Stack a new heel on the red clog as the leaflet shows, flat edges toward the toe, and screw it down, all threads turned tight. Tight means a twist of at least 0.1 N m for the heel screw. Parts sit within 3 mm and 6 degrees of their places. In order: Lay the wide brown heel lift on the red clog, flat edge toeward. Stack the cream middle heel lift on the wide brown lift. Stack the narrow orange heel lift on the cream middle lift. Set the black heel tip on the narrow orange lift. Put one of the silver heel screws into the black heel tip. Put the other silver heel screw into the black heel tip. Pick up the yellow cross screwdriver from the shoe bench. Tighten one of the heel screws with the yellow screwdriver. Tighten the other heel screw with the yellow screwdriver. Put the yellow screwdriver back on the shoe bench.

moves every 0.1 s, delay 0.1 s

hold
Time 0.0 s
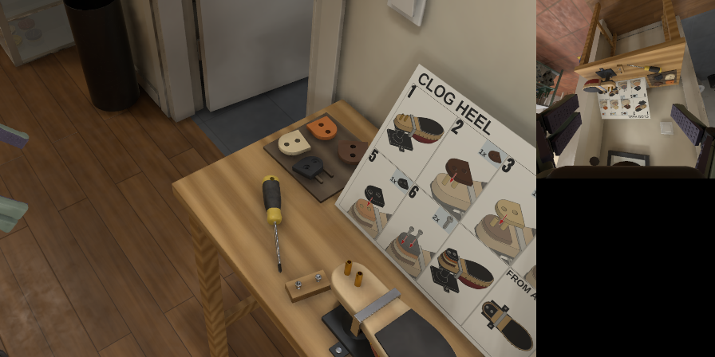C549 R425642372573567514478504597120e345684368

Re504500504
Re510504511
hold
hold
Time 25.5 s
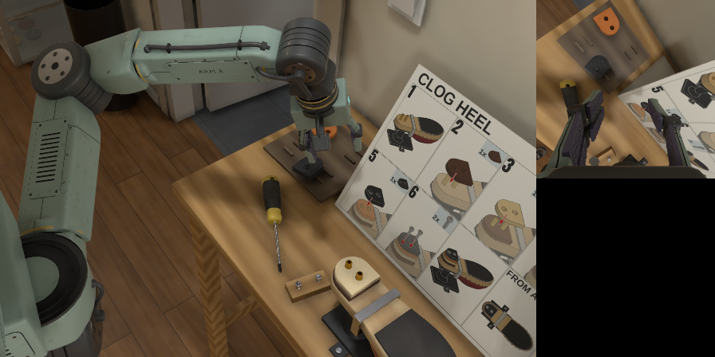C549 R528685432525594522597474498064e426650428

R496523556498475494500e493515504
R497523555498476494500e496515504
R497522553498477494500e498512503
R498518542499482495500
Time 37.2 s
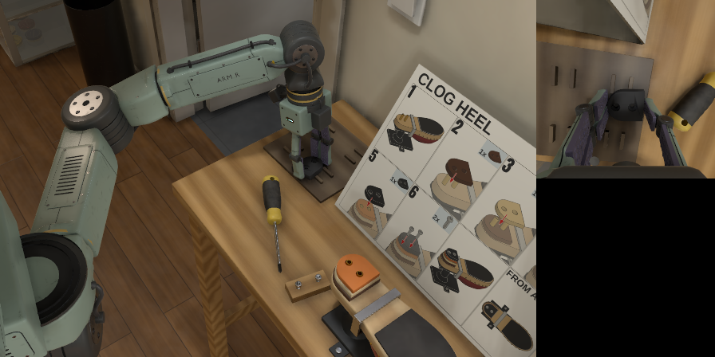C549 R520715448510598485430496428051e430676433

R500500500500500500504
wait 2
R500488498
R501475495502497499500
R503466482506490498500e492478498
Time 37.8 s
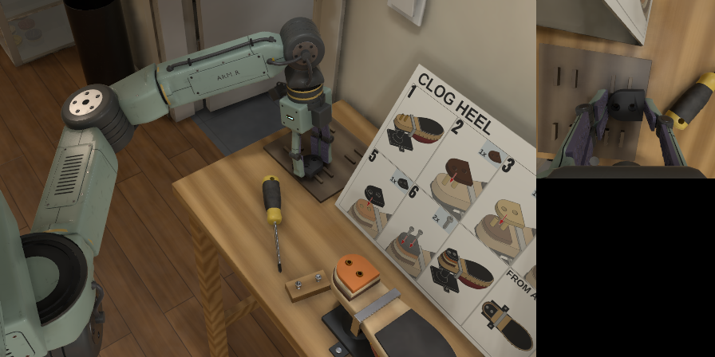C549 R521711447511598485431497428051e430675433

R505465468510483496500
R507463460511478495500
R507464457510476494500
R507469455506476495500e503469494
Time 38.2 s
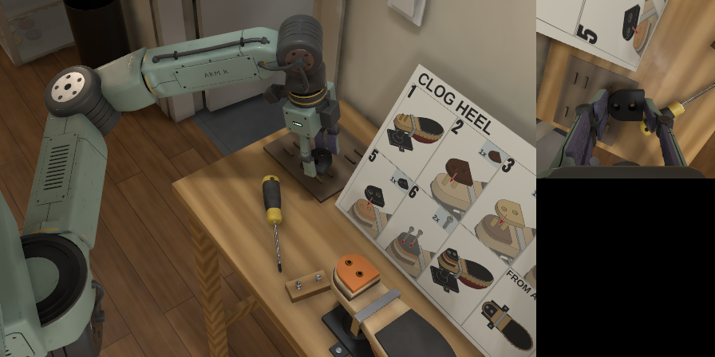C549 R523696433518598505453513413051e426665432

R507473451502475496500e511469493
R507478448498473498500e520469491
R508482447495473500500e526471490
R508485445492472502500e531472488
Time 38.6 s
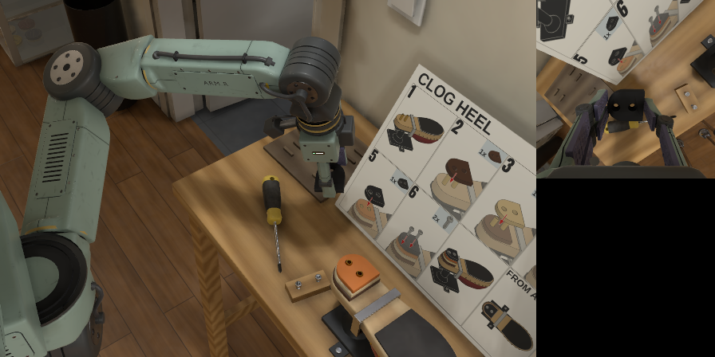C549 R527684408518597515496516401051e434648428

R507490444490472504500e533475486
R508491443489471505500
R508491444490471506500e540491488
R507493448491473506500e539495488
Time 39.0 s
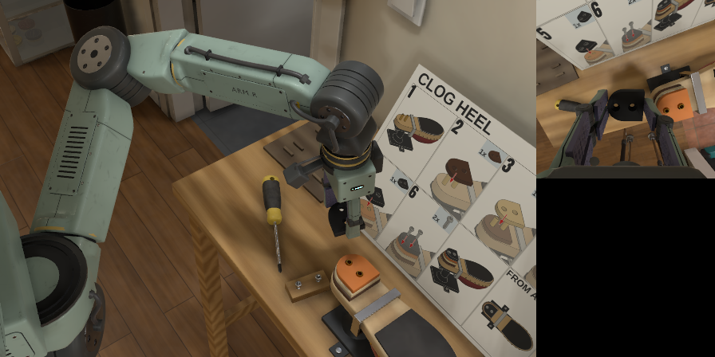C549 R530680387508599508533505406051e445640423

R506497457493478506500e530494487
R503506473496486504500e521504495
R502514487498493501500e514517504
R501512496e507515505
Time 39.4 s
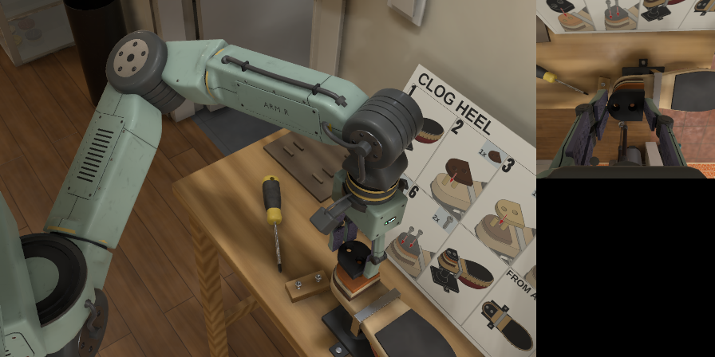C549 R533680371500600501557501418051e459638419

R500503499499499500500e502506502
hold
hold
hold
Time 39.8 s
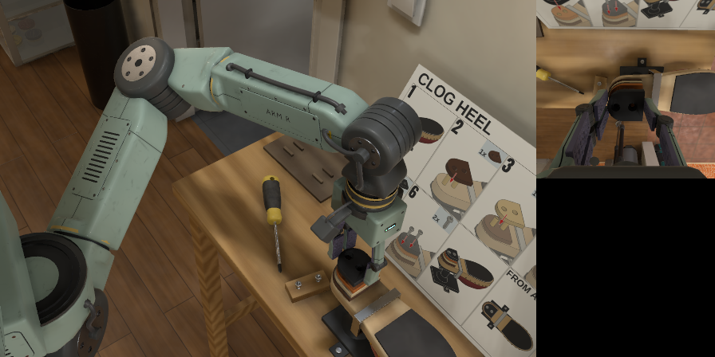C549 R533682371500600500559500419051e461642421

hold
R501501500
R502503500
R502504500
R501503500
